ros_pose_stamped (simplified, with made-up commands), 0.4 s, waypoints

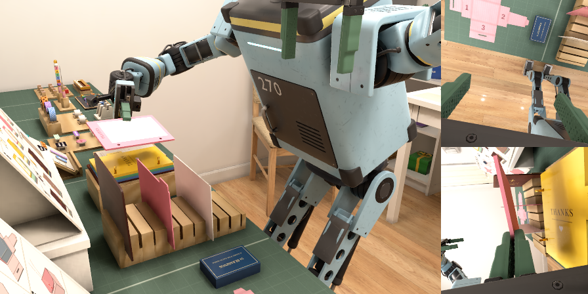R 458 -186 173, 24 95 -20, 12 -23 -97, 4. L 330 353 402, 0 0 -100, 0 -100 0, 110. Base. Camera 738 810 506, -45 -81 -38, -87 49 0
right_pose: {position: {x: 0.4578, y: -0.1859, z: 0.1735}, orientation: {x: -0.773, y: 0.029, z: -0.130, w: 0.620}}
right_gripper: {position: 0.0035}
left_pose: {position: {x: 0.3295, y: 0.3535, z: 0.4018}, orientation: {x: 1.000, y: 0.000, z: -0.002, w: 0.002}}
left_gripper: {position: 0.1100}
base: {forward: 0.0000, left: 0.0000, turn_left: 0.000}

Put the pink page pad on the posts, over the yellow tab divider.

right_pose: {position: {x: 0.4597, y: -0.1861, z: 0.1284}, orientation: {x: -0.747, y: 0.104, z: -0.126, w: 0.645}}
right_gripper: {position: 0.0000}
left_pose: {position: {x: 0.3292, y: 0.3535, z: 0.4020}, orientation: {x: 1.000, y: 0.000, z: -0.002, w: 0.002}}
